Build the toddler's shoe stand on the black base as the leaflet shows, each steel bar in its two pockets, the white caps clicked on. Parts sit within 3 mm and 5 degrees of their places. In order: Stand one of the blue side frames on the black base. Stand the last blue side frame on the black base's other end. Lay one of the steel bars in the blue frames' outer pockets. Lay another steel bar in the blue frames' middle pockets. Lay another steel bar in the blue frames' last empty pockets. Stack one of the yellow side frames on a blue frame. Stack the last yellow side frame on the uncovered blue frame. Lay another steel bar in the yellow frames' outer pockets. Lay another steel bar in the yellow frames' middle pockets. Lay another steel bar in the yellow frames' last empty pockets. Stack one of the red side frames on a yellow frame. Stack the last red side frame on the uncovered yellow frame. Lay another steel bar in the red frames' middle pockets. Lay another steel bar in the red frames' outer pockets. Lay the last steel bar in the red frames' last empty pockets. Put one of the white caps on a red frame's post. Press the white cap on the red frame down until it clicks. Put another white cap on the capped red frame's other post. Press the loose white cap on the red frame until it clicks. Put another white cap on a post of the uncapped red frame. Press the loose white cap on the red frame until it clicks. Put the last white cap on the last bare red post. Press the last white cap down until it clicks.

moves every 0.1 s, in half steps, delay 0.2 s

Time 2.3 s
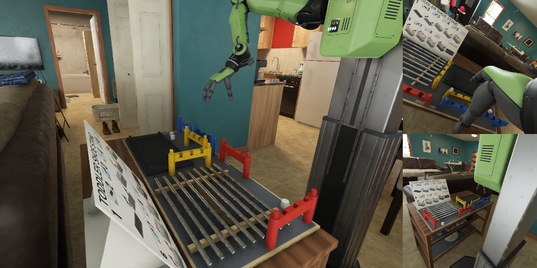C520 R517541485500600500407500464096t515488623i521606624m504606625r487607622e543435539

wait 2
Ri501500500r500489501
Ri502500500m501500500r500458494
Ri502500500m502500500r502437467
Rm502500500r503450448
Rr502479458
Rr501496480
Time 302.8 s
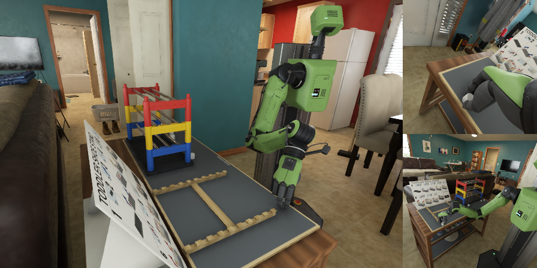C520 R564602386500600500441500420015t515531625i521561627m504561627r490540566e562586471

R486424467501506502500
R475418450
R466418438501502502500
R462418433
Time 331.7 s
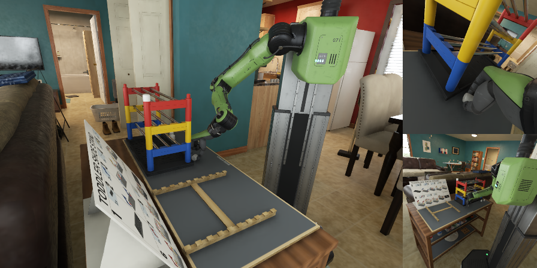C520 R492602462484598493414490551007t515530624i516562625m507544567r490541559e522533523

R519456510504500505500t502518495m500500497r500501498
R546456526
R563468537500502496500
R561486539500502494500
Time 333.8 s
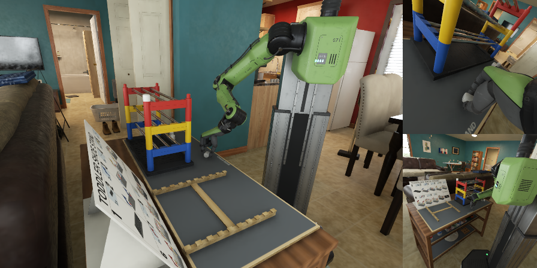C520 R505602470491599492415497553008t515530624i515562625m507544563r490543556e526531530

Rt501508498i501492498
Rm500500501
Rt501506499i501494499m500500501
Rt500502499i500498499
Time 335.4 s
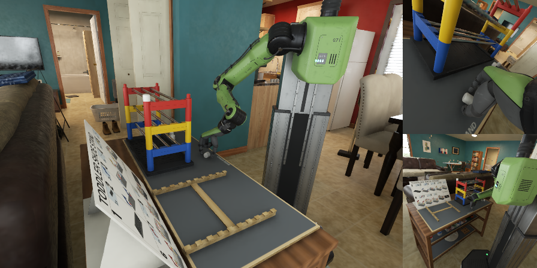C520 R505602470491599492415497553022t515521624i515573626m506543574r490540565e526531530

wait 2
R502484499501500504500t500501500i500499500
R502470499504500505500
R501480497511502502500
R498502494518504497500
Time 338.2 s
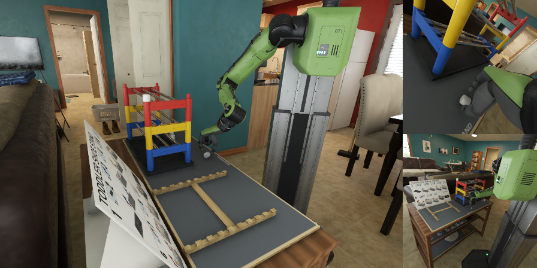C520 R505599470495600503416494554021t515521624i515572626m506543574r490540566e530531525

R499510498499500498500
R500506500
hold
hold
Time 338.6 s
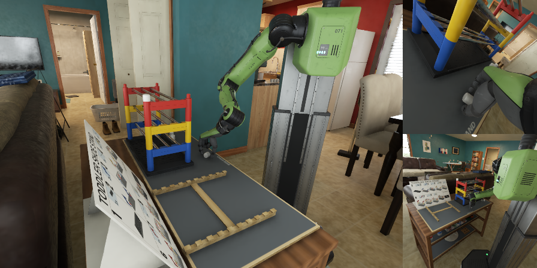C520 R505602469497600502416496555021t515521624i515572626m506543574r490540566e532532525

hold
Rt500505500i500494500
hold
Rt500505500i500493500
Rt500505500i500493500
Rt500504500i500493500
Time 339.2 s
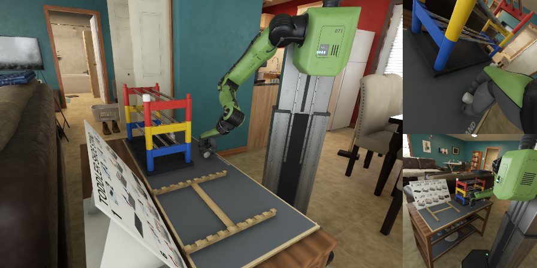C520 R505602470497600502416496555015t515526624i515567626m506543574r490540566e532532525

Rt500504500i501493500
Rt500503499i501495498
Rt501510497i502489496m500500498r500501498
Rt501516495i502484494m500500497r500500497
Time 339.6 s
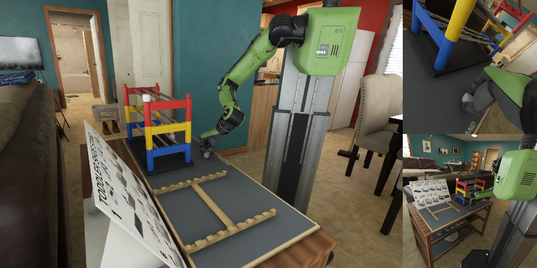C520 R505602470497600502416496555009t515528625i515563627m506543574r490540566e532532525

Rt501518494i502484494m500500497r500500497
Rt502518495i503483494m500500497r500500497
Ri503483494m500500497r500500497
Rm500500497r500500497
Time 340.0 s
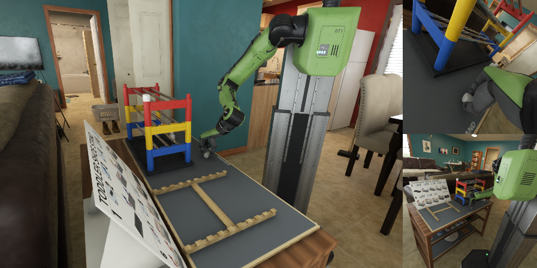C520 R505602470497600502416496554008t515529624i515561625m506544571r490540563e532532525

Rm500500497r500500497
hold
R502496499m500500497r500501497
R502482499e500482500
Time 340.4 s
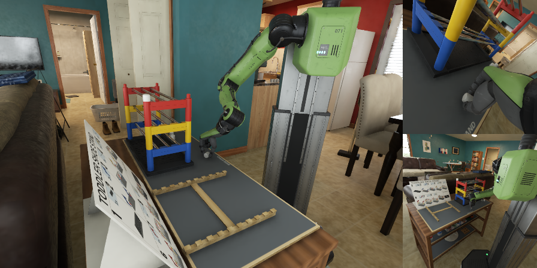C520 R505602470497600502416496554008t515529624i516561625m506544568r490540560e532532525

R500464500m500500497e500464500
R498450501r500501499e498450501
R500446500e496448501
R500448500m500501499r500502499e498450501
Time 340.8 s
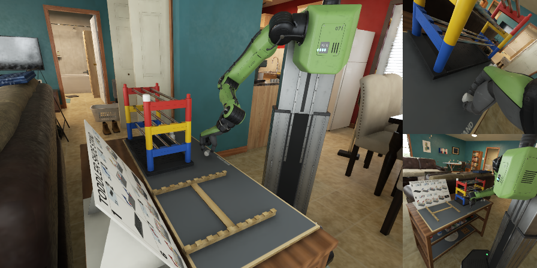C520 R505598470497600502416496554008t515529624i516561625m506544565r490541557e532529525

R500458500e500454500
R498474501e502468499
hold
hold
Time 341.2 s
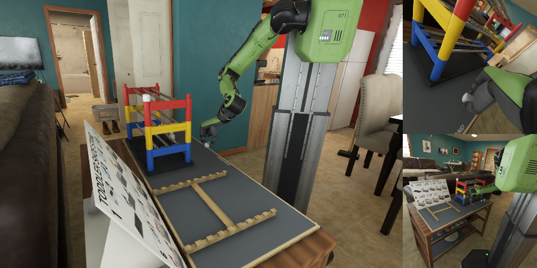C520 R505588470497600502416496554008t515529624i516561625m506545563r490543556e532518525

hold
B499500496
B495500486
B490500470
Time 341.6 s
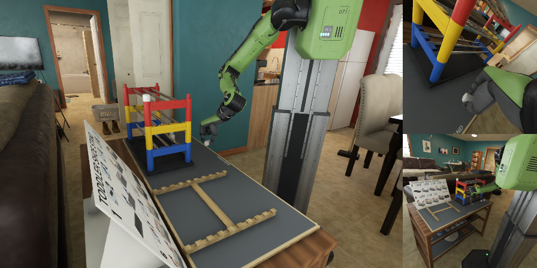C520 R505587470497600502416496555008t515529624i516561625m506545563r490543556e532517525

R501500504 B484501454
B480501440
R502500506 B476501431
B474502425
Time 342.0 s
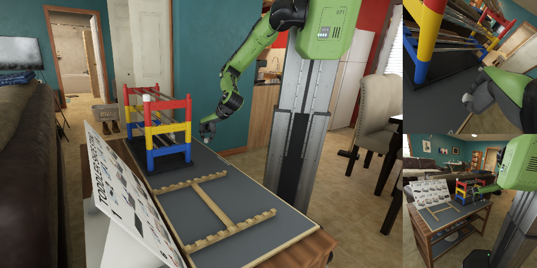C520 R505587481497600503420496560008t515529624i516561625m506545563r490543556e535517535

B473502422
B474502423
B476502429
B479502437
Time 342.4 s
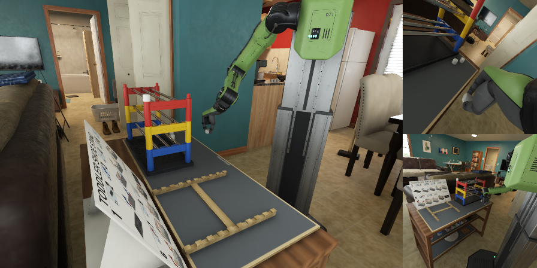C520 R508587515498600503434496575008t515529624i516561625m506545563r490543556e549517561

B482501450
B487501465
B493501481
R499500496
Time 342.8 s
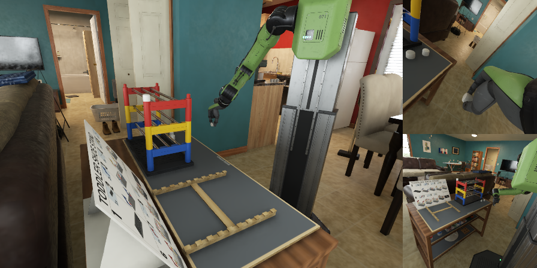C520 R517587544498600503449496586008t515529624i516561625m506545563r490543556e565517582

R496500495
hold
hold
hold
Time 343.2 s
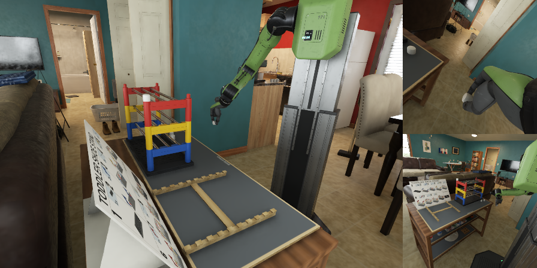C520 R518587549498600503452496588008t515529624i516561625m506545563r490543556e568517585

R497490486495496504500 B500500500
R491478469489492506500
R483466449483488511500
R481456437477484513500
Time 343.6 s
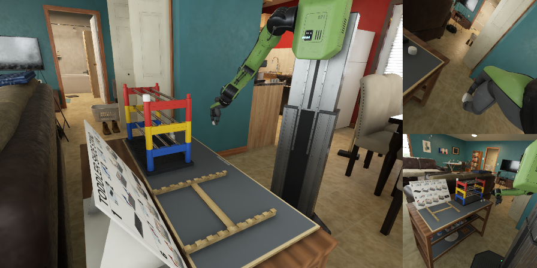C520 R518586548497600502451497587008t515529624i516561625m506545563r490543556e568517585

R477448427472482517500
R476446424470482517500
R475446422468482518500
R475446422468482516500
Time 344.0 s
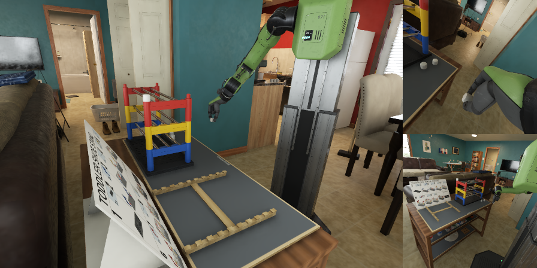C520 R513577533488598484441506580008t515529624i516561625m506545563r490543556e563513587

R474448424470480516500
R474450424470480516500
R474450424468480516500
R474450424467480514500
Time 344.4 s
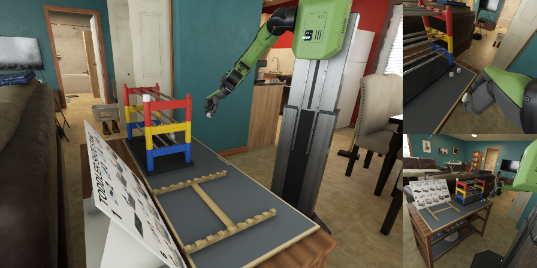C520 R507565516480590461429514569008t515529624i516561625m506545563r490543556e558511587

R472450425469480514500
R472450425469480514500
R470450426469480514500
R471452428466480513500
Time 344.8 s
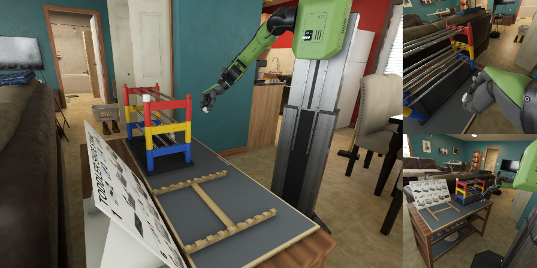C520 R502555500478577440419520555008t515529624i516561625m506545563r490543556e553509586

R471456434468478512500t503518494
R472458436468478512500
R473460438470478511500
R473460440469478514500
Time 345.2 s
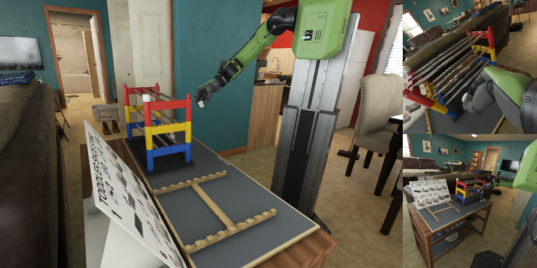C520 R496545485483560422410523537008t516530624i516561625m506545563r490543556e548508584

R473460440469478514500
R473460440470480516500
R475458437468484516500
R476454434468486518500
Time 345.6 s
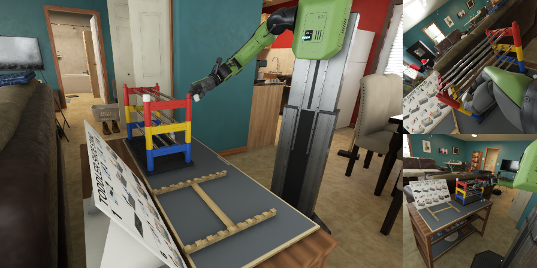C520 R491537474490542410404521520008t516530624i516561626m506545563r490543556e547509581

R479452433467488521500
R482456434469490520500
R485474444474494516500
R490494457481496513500
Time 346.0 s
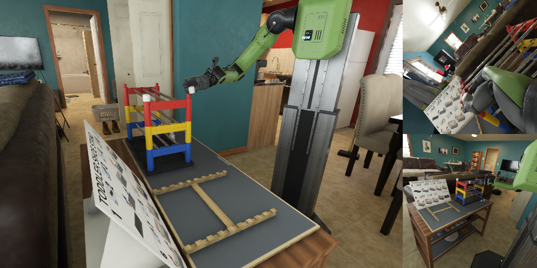C520 R487527461496521402401511506008t516530624i516561626m506545563r490543556e548519571

R495510476490498508500
R497516492
R500512500
R500506500t501517495
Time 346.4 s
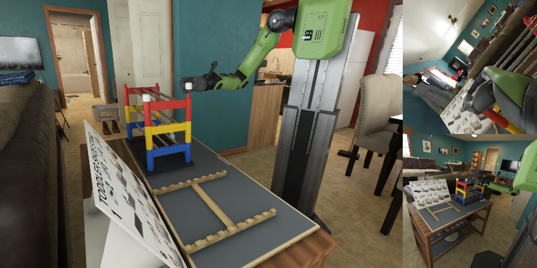C520 R485524452498506400400502502008t516530624i516561626m506545563r490543556e552527559

hold
R500500500
R500500500
R500504500
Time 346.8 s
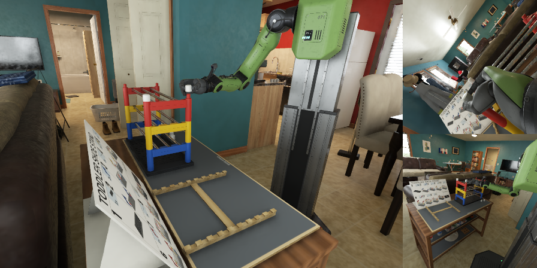C520 R484526452498506400400502502008t516530624i516561625m506545563r490543556e553528558

R500510500502502499500
R500514500
R502514499
R502516499
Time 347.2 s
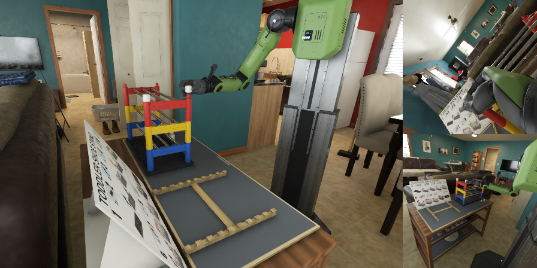C520 R484527452498507400400502503008t516530624i516561625m506545563r490543556e553528558

R500516500
R500516500
R500512500
R500508500
